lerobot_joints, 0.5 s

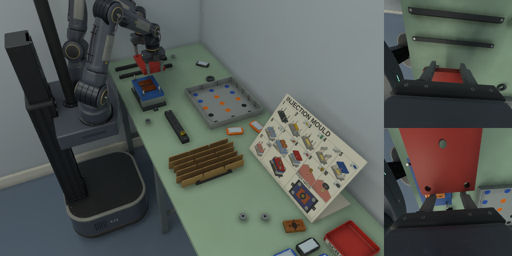R joints -49 38 -20 100 -8 56 -53, 405 1 152, 0 -3 -100, 100 1 0, 60. L joints -22 20 -16 112 -20 54 110, 403 201 155, -1 3 -100, 100 1 -1, 60. Torso joints 502. Base. Camera 3 -1388 1058, 30 68 -67, 92 -40 0
{"right_j1.pos": -49.2, "right_j2.pos": 38.4, "right_j3.pos": -19.7, "right_j4.pos": 99.7, "right_j5.pos": -7.8, "right_j6.pos": 55.6, "right_j7.pos": -53.3, "right_grip.pos": 55, "left_j1.pos": -21.9, "left_j2.pos": 19.6, "left_j3.pos": -16.4, "left_j4.pos": 111.9, "left_j5.pos": -19.9, "left_j6.pos": 53.8, "left_j7.pos": 109.6, "left_grip.pos": 55, "t1.pos": 502.2, "forward.pos": 0.0, "left.pos": 0.0, "turn_left.pos": 0.0}

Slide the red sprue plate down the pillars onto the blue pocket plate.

{"right_j1.pos": -48.3, "right_j2.pos": 26.5, "right_j3.pos": -23.2, "right_j4.pos": 113.6, "right_j5.pos": -10.1, "right_j6.pos": 50.9, "right_j7.pos": -57.1, "right_grip.pos": 54, "left_j1.pos": -31.4, "left_j2.pos": 20.4, "left_j3.pos": -9.7, "left_j4.pos": 116.6, "left_j5.pos": -19.1, "left_j6.pos": 52.4, "left_j7.pos": 125.7, "left_grip.pos": 55, "t1.pos": 502.2, "forward.pos": 0.0, "left.pos": 0.0, "turn_left.pos": 0.0}
